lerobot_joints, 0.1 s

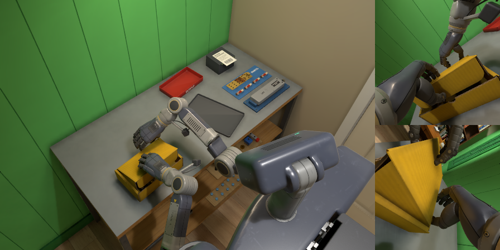R joints -3 53 4 51 42 -84 -93, 652 -60 66, 35 14 -93, -1 99 14, 41, tips 15 19 125, 21 75 125, 4 75 126, -13 76 122, -27 77 109. L joints 7 25 -56 106 -28 -77 50, 524 7 108, 47 0 -88, -88 0 -47, 47, tips 15 -14 124, 21 -75 125, 4 -77 125, -12 -74 121, -28 -74 109. Torso joints 552. Base. Camera -37 355 1147, 46 -44 -77, -70 -71 -1
{"right_j1.pos": -2.5, "right_j2.pos": 53.0, "right_j3.pos": 3.6, "right_j4.pos": 51.2, "right_j5.pos": 42.4, "right_j6.pos": -84.3, "right_j7.pos": -93.1, "right_grip.pos": 43, "right_thumb_x.pos": 14.6, "right_thumb_y.pos": 18.6, "right_thumb_z.pos": 124.5, "right_index_x.pos": 21.2, "right_index_y.pos": 74.8, "right_index_z.pos": 124.8, "right_middle_x.pos": 3.7, "right_middle_y.pos": 75.2, "right_middle_z.pos": 125.7, "right_ring_x.pos": -12.7, "right_ring_y.pos": 75.7, "right_ring_z.pos": 121.9, "right_little_x.pos": -27.3, "right_little_y.pos": 77.4, "right_little_z.pos": 109.1, "left_j1.pos": 7.1, "left_j2.pos": 25.4, "left_j3.pos": -55.5, "left_j4.pos": 106.0, "left_j5.pos": -28.3, "left_j6.pos": -77.1, "left_j7.pos": 49.6, "left_grip.pos": 49, "left_thumb_x.pos": 14.9, "left_thumb_y.pos": -13.8, "left_thumb_z.pos": 124.2, "left_index_x.pos": 20.8, "left_index_y.pos": -75.2, "left_index_z.pos": 124.8, "left_middle_x.pos": 3.9, "left_middle_y.pos": -76.7, "left_middle_z.pos": 125.0, "left_ring_x.pos": -12.5, "left_ring_y.pos": -74.0, "left_ring_z.pos": 121.2, "left_little_x.pos": -27.7, "left_little_y.pos": -73.7, "left_little_z.pos": 109.4, "t1.pos": 552.4, "forward.pos": 0.0, "left.pos": 0.0, "turn_left.pos": 0.0}

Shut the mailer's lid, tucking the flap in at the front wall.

{"right_j1.pos": -2.5, "right_j2.pos": 53.1, "right_j3.pos": 3.6, "right_j4.pos": 51.0, "right_j5.pos": 42.5, "right_j6.pos": -84.5, "right_j7.pos": -93.4, "right_grip.pos": 43, "right_thumb_x.pos": 14.5, "right_thumb_y.pos": 19.0, "right_thumb_z.pos": 124.5, "right_index_x.pos": 21.7, "right_index_y.pos": 75.0, "right_index_z.pos": 125.2, "right_middle_x.pos": 3.7, "right_middle_y.pos": 75.3, "right_middle_z.pos": 125.6, "right_ring_x.pos": -12.7, "right_ring_y.pos": 75.8, "right_ring_z.pos": 121.9, "right_little_x.pos": -27.2, "right_little_y.pos": 77.6, "right_little_z.pos": 109.1, "left_j1.pos": 7.7, "left_j2.pos": 24.3, "left_j3.pos": -56.0, "left_j4.pos": 105.5, "left_j5.pos": -29.6, "left_j6.pos": -75.5, "left_j7.pos": 50.2, "left_grip.pos": 33, "left_thumb_x.pos": 15.6, "left_thumb_y.pos": -22.2, "left_thumb_z.pos": 123.4, "left_index_x.pos": 20.8, "left_index_y.pos": -74.2, "left_index_z.pos": 124.9, "left_middle_x.pos": 3.9, "left_middle_y.pos": -76.4, "left_middle_z.pos": 125.1, "left_ring_x.pos": -12.3, "left_ring_y.pos": -74.2, "left_ring_z.pos": 121.3, "left_little_x.pos": -27.6, "left_little_y.pos": -73.5, "left_little_z.pos": 109.4, "t1.pos": 552.2, "forward.pos": 0.1, "left.pos": -0.1, "turn_left.pos": 0.0}
